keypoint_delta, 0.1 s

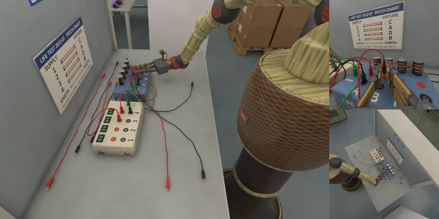R -162 625 987, -96 7 -27, -27 0 96, 11. Base. Camera 730, 0 68 73, 100 0 0

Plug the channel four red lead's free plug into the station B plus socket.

R500503500497500510503500489
